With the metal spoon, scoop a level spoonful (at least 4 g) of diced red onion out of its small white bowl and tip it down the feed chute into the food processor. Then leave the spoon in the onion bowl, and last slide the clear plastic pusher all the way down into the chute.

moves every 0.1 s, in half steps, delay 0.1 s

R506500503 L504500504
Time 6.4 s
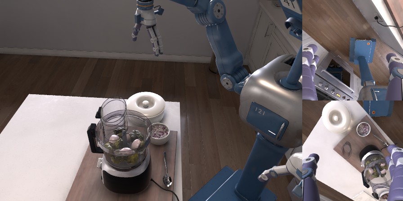C540 R494615474502600502566501425126t500425646i512574647m488574647e565591505 L584641326500600500435500576126t500575645i512426647m488426647e650588383

hold
hold
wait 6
R506504503501500499500t500501500i500499500m500499500
R507522487506494497500t500512500i500488500m500488500
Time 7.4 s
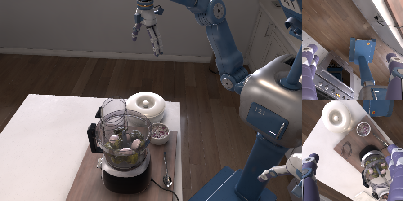C540 R495615474502600502566501424126t500425646i512574647m488574647e565591504 L584640326500600500435500576126t500575645i512426647m488426647e649588383

R509546469509488497500
R513570453513480496500t500510499i500490499m500490499
R518586446517476495500t500507499i500490499m500490499
R525594448517474492500t500506500i500489500m500489500
R530600454517474489500t500506500i500488500m500488500
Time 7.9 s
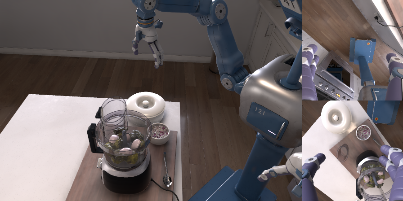C540 R497630464504599514576506436100t500440645i512557646m488557646e566590499 L584640326500600500435500576126t500575645i512426647m488426647e649588383

R537602464514474489500t500506500i500488498m500488498
R540600469513476490500t500507500i500488494m500488494
R541602471510476490500t500508500i500487488m500487488
R540602469504476490500t500509499i500487486m500487486
R534602466497476491500t500509496i500489490m500489490
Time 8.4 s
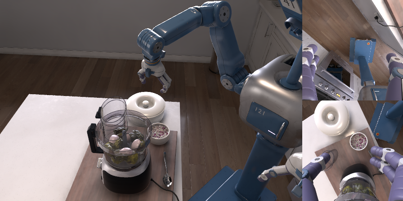C540 R504654455508596527588506453073t500449646i512538641m488538641e567589493 L584640326500600500435500576126t500575645i512426647m488426647e649588383

R530600465492478494500t500509492i500490495m500490495
R530600462490478496500t500510489i500491499m500491499
R530600462487480496500t500512488i500495500m500495500
R533598462484482496500t500510492i500495500m500495500
R534596466483482497500t500508496i500496500m500496500
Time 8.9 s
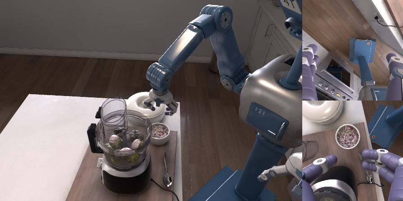C540 R512681444508597525596499473041t500466634i512523631m488523631e566590483 L584640326500600500435500576126t500575645i512426647m488426647e649588383

R536598465480480500500t500506499
R530594462477482500500t500505500
R519590454473482504500t500504500
R505588448470480507500t500506498i500497499m500497499
R492582449470482510500t500504500i500499500m500499500
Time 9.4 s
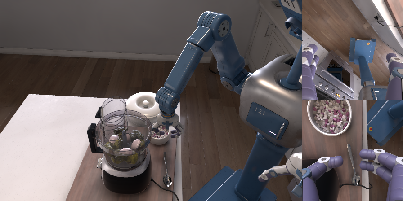C540 R519709432505600507600495492026t500476630i512519631m488519631e561594471 L584640326500600500435500576126t500575645i512426647m488426647e649588383

R485578456476486510500t500504498i500496498m500496498
R488566476486492508500t500501500i500501500m500501500
R496552493493498504500
R501526501
hold
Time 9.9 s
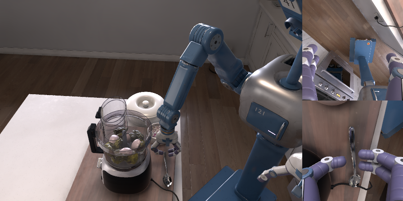C540 R517726423500600494600500501021t500480629i512518630m488518630e555601464 L584640326500600500435500576126t500575645i512426647m488426647e649588383

R501498504
hold
hold
hold
R501496507
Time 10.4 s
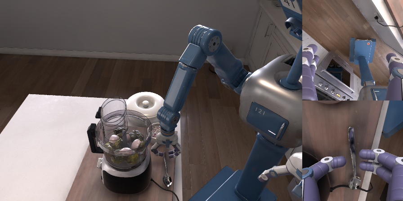C540 R517727423500600493600500500022t500480629i512519630m488519630e554601464 L584640326500600500435500576126t500575645i512426647m488426647e649588383

hold
hold
hold
hold
hold
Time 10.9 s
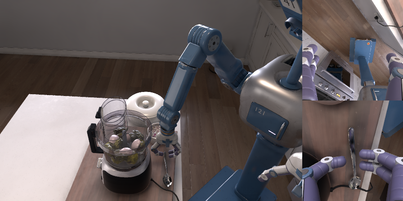C540 R517727424500600493600500500022t500480629i512519630m488519630e554601465 L584640326500600500435500576126t500575645i512426647m488426647e649588383

R501502504
R501506504
R503510503
R503510503
R503510503
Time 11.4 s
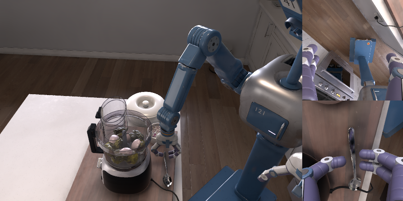C540 R517729423500600493600500500022t500480629i512519630m488519630e553602463 L584640326500600500435500576126t500575645i512426647m488426647e649588383

R501510504
R501510504
R501510504
R501510504
R501510504
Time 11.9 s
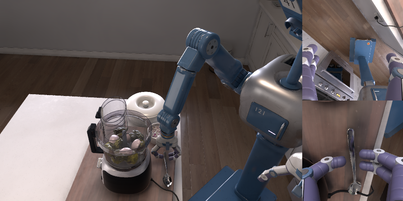C540 R517731423500600493600500500022t500480629i512519630m488519630e552604462 L584640326500600500435500576126t500575645i512426647m488426647e649588383

R501510504
R501510504
R500510506
R500508506
R501506504
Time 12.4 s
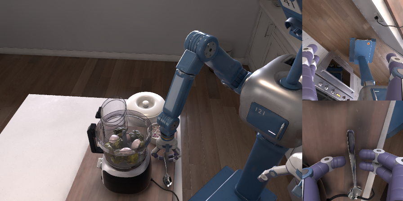C540 R517734423500600493600500500022t500480629i512519630m488519630e551606461 L584640326500600500435500576126t500575645i512426647m488426647e649588383

R501506504
R501504504
R501504504
R503506506
R503506506
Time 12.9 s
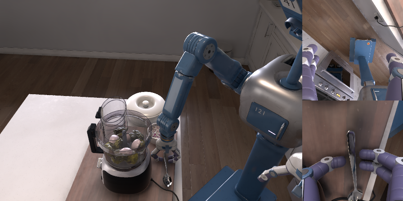C540 R517736423500600493600500500022t500480629i512519630m488519630e550607460 L584640326500600500435500576126t500575645i512426647m488426647e649588383

R501506504
R501498504 L504500504
Ri500501502
Rt500500501
R501498504
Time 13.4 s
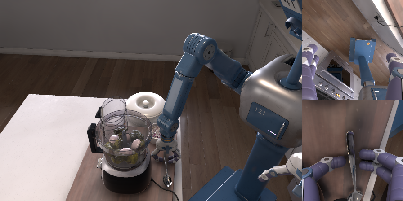C540 R517737423500600493600500500022t500480629i512519630m488519630e550607460 L584640326500600500435500576126t500575645i512426647m488426647e650588383

hold
hold
Rt500505500i500496501m500495501
hold
Rt500505500i500495500m500495500
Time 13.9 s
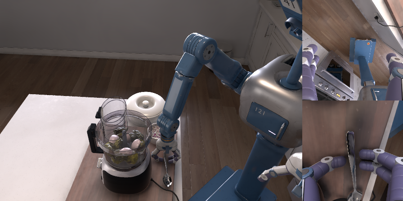C540 R517737423500600493600500500018t500482630i512517631m488517631e550607460 L584640326500600500435500576126t500575645i512426647m488426647e650588383

Rt500503500i500495500m500494500
Rt500503500i500495500m500494500
Rt500503500i500495500m500495500
Rt500499499i500495500m500499499
R500500506t500500499i500500501m500499499
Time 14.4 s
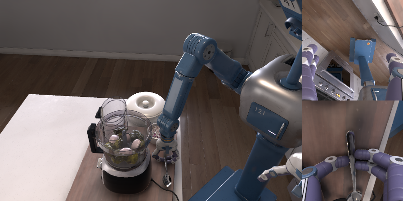C540 R517737423500600493600500500007t500487630i512510631m488511632e550607460 L584640326500600500435500576126t500575645i512426647m488426647e650588383

Rt500503498i500499499m500496498
Rt500505498i500499499
Rt500504498
R501500504i500498499
hold
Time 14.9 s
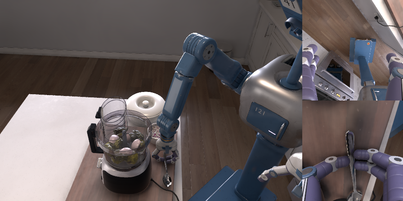C540 R517737423500600493600500500006t500487629i512510630m488510631e549607460 L584640326500600500435500576126t500575645i512426647m488426647e650588383

hold
R501496504 L504496504
R501486504e486512477 L504484504e459512464
R501468504e486494477 L503466503e459494464
R501454504t500504499i500497499m500496498e485482479 L506454503e458482463
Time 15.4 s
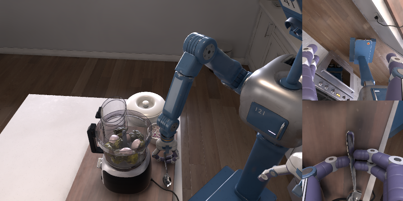C540 R517736423500600493600500500005t500487629i512509630m488510631e550606460 L584639326500600500435500576126t500575645i512426647m488426647e650587383

R503450506t500504499i500496498m500496498e486480480 L507452504e458482463
R503452506m500495498e485482479 L506454506e457482464
R500468506t500504498i500496498m500495498e483494477 L504468504e457492464
Rt500499502i500501502m500501502
Rt500502502i500498502m500499502
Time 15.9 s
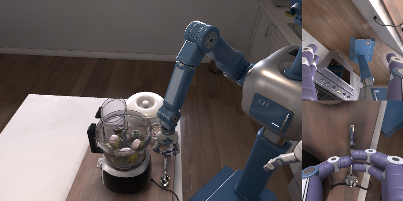C540 R517725423500600493600500500000t500492627i512506628m488504629e549595460 L584628327500600500435500576126t500575645i512426647m488426647e650575383

R503500503t500503502 L503502503
Rt500502499i500499499m500498499
Rt500505496i500496497m500495497
Rt500508494i500493496m500492495
Rt500508495
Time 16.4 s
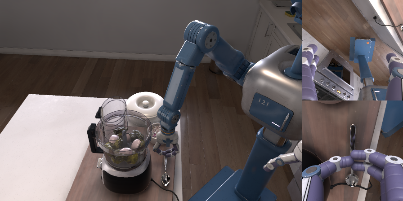C540 R517725423500600493600500500000t500495628i512504629m488503630e550595459 L584629326500600500435500576126t500575645i512426647m488426647e650576383

Rt500505498i500496499m500496498
Rt500501500i500499500m500499500
Rt500499501i500501501m500501501
Rt500499501
hold
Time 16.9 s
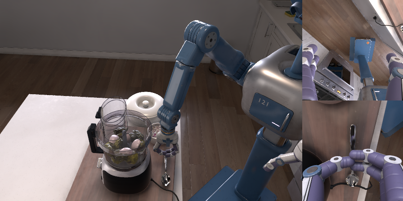C540 R517725423500600493600500500000t500495628i512503630m488503630e550595459 L584629326500600500435500576126t500575645i512426647m488426647e650576383

hold
Ri500499500
hold
hold
hold
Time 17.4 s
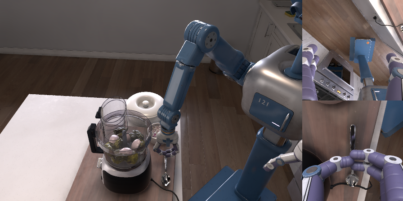C540 R517725423500600493600500500000t500494629i512504630m488503630e550595459 L584628326500600500435500576126t500575645i512426647m488426647e650576383

hold
hold
hold
hold
hold
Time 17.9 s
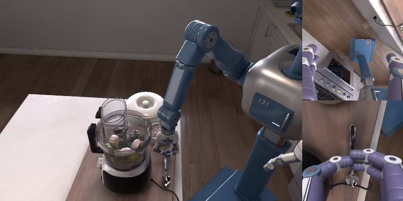C540 R517725423500600493600500500000t500494629i512504630m488503630e550595460 L584628326500600500435500576126t500575645i512426647m488426647e650576383

hold
hold
hold
hold
hold
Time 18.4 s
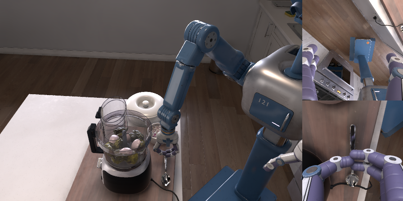C540 R517725423500600493600500500000t500494629i512504630m488503630e550595460 L584628326500600500435500576126t500575645i512426647m488426647e650576383

hold
hold
hold
hold
hold
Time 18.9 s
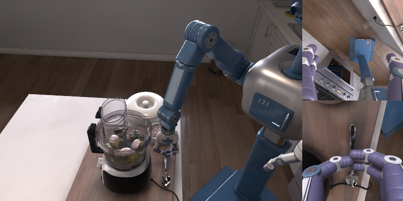C540 R517725423500600493600500500000t500494629i512504630m488503630e550595460 L584628326500600500435500576126t500575645i512426647m488426647e650576383

hold
hold
hold
hold
hold
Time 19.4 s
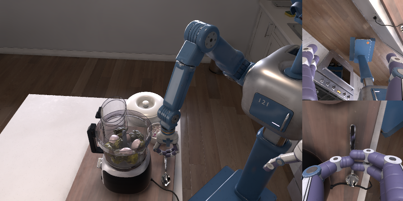C540 R517725423500600493600500500000t500494629i512504630m488503630e550595460 L584628326500600500435500576126t500575645i512426647m488426647e650576383

R501500507t500499500i500501500m500501500
R501504507497502500500t500494500i500507500m500507500
R501510507t500488500i500513500m500513500
R500510506497504500500t500487501i500514500m500514500
R500510506499504501500
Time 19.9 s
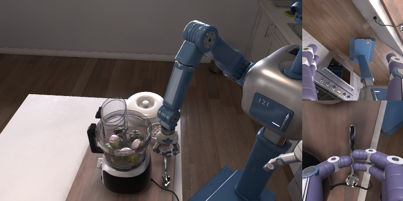C540 R517726423500600491600500500003t500489629i512509630m488509630e548596460 L584628326500600500435500576126t500575645i512426647m488426647e650576383

R501510504499504501500t500496500
R503510506499504501500
R503510506497504500500
R501510507
R499510507496502501500
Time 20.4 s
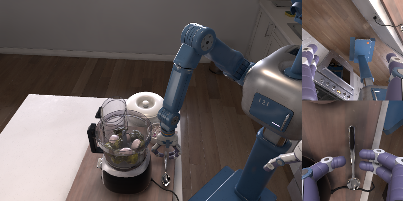C540 R518730423500599489600499496022t500480629i512519630m488519630e546598460 L584628326500600500435500576126t500575645i512426647m488426647e650576383

R500510506496504501500
R501510507
R501510507
R500510506
R501508504
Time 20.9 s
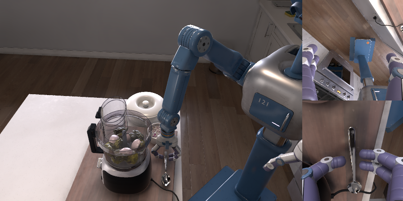C540 R517733423500599487600500494022t500480629i512519630m488519630e544600460 L584628326500600500435500576126t500575645i512426647m488426647e650576383

R500508506
R501508507
R501506507
R501504507
R500504506
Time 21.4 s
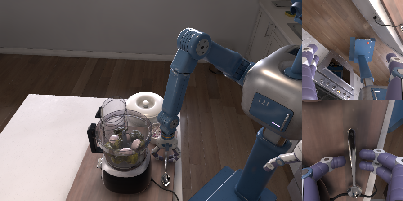C540 R517735423500599487600500494022t500480629i512519630m488519630e543602459 L584628326500600500435500576126t500575645i512426647m488426647e650576383

R500506506
R501506504
R503504506
R501504507
R501506507i500501501
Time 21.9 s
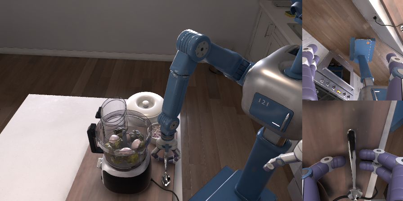C540 R517737423500599487600500494022t500480629i512519630m488519630e543603458 L584628326500600500435500576126t500575645i512426647m488426647e650576383

R501496507i500501502 L504500504
R500496506
Ri500501502
hold
hold
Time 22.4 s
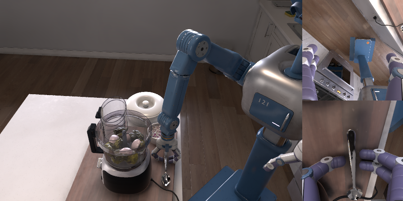C540 R517737423500599487600500494022t500480629i512519630m488519630e543603458 L584629327500600500435500576126t500575645i512426647m488426647e650576383

hold
Rt500505500i500495501m500495500
Ri500495500
Ri500495500m500495500
Rt500503500i500495500m500495500
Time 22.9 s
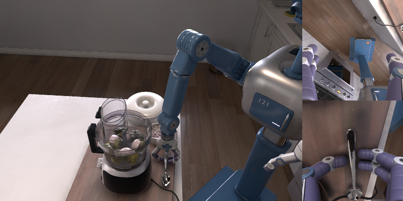C540 R517737423500599487600500494015t500483629i512516630m488516631e543603458 L584629327500600500435500576126t500575645i512426647m488426647e650576383

Rt500503500i500495500m500495500
Rt500503500m500495500
Rt500503500i500496501m500495500
Rt500499500i500500501m500499500
Rt500502498i500498499m500498498
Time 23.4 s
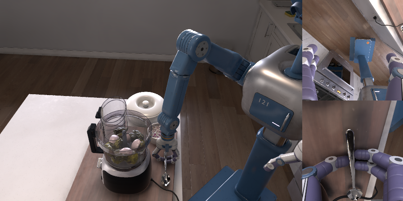C540 R517737423500599487600500494006t500487630i512510630m488510631e543603458 L584629327500600500435500576126t500575645i512426647m488426647e650576383

hold
Rt500504498i500498499m500497499
R500500506
hold
hold
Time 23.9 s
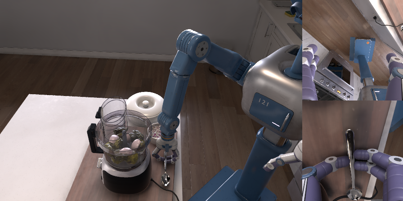C540 R517737423500599487600500494005t500487629i512510630m488509630e543603458 L584629326500600500435500576126t500575645i512426647m488426647e650576383

Ri500497499
hold
hold
hold
hold
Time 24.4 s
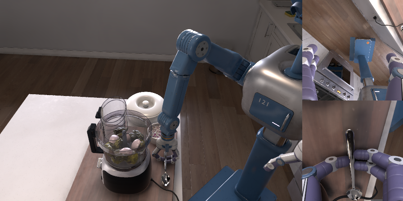C540 R517737423500599487600500494005t500487629i512510630m488509631e543603458 L584629327500600500435500576126t500575645i512426647m488426647e650576383

hold
R501496507
R501492507
R500488506
R500484506
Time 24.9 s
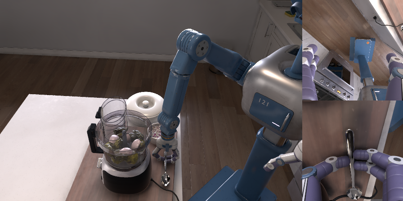C540 R518736423500599487600500494004t500487629i512509630m488509631e543603459 L584629326500600500435500576126t500575645i512426647m488426647e650576383

R500480506
R500478506
R500474506
R501474507
R501472507
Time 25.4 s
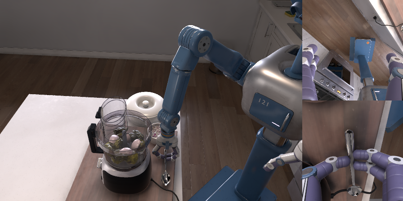C540 R517731423500599487600500494004t500488629i512509630m488508631e545598461 L584629326500600500435500576126t500575645i512426647m488426647e650576383

R501470507
R500468506
R501472507
R500482506
hold
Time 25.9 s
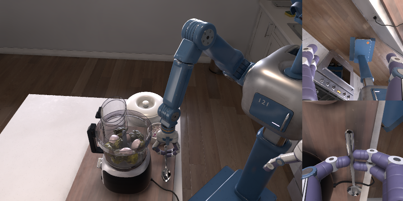C540 R517725423500599487600500494004t500488629i512509630m488508631e548595464 L584629327500600500435500576126t500575645i512426647m488426647e650576383

R500498506
hold
R501496507500502500500
R504486516500508497500
R510476527501516493500
R515468538502526490500
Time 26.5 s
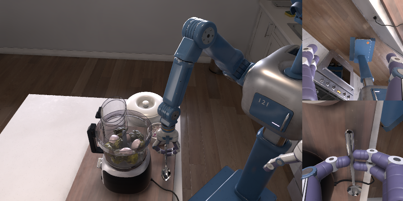C540 R518723424500599487600499492004t500488629i512509630m488508631e548594465 L584629326500600500435500576126t500575645i512426647m488426647e650576383

R519462545502532487500
R522458548503534486500
R523458550504536484500
R526460550506536486500
R526462550506536489500
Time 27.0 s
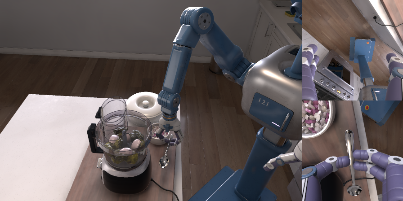C540 R523713434509599487592487463004t500488629i512509630m488508631e548589487 L584629327500600500435500576126t500575645i512426647m488426647e650576383

R526462550507536490500
R526464550507538490500
R522472543507538490500
R518480536507536487500
R512488527507534487500
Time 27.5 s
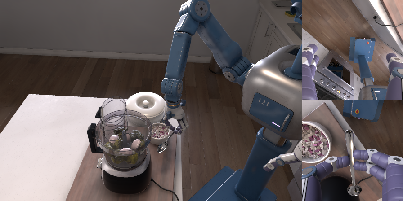C540 R528705442513598488576482438004t500488629i512509630m488508631e549590505 L584629327500600500435500576126t500575645i512426647m488426647e650576383

R508490520509536486500
R505492517509536486500
R507492516509534483500
R508494514507532482500
R507494513506532483500
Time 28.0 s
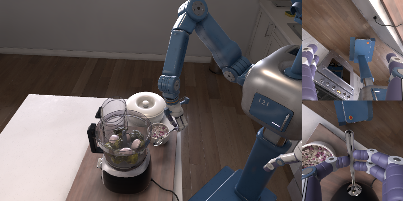C540 R530703444522597489551479417004t500488629i512509630m488508631e548593510 L584629326500600500435500576126t500575645i512426647m488426647e650576383

R507494510506532483500t500503500i500497499m500497499
R506494509507534482500
R506492506507534482500
R506492506507532482500
R506490506507532482500
